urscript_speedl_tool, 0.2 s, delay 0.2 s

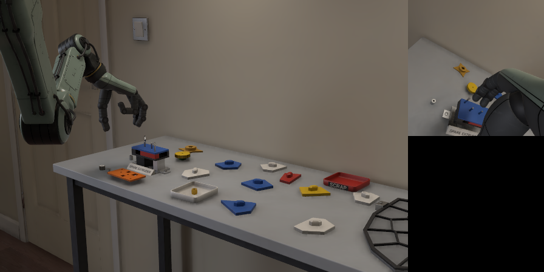R -250 355 1601, 4 100 1, 87 -4 49, 77, tips 20 9 149, 31 106 150, 8 105 150, -13 48 80. Camera 499, 0 24 97, 100 1 0

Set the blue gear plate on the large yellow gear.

speedl(in_tool([-0.063, 0.097, 0.016, 0.07, 0.03, -0.47]), a=5)
rq_move(112)
set_thumb([0.000, 0.017, 0.000])
set_index([0.000, -0.018, 0.000])
set_middle([0.000, -0.006, 0.000])
set_ring([0.000, 0.000, 0.000])
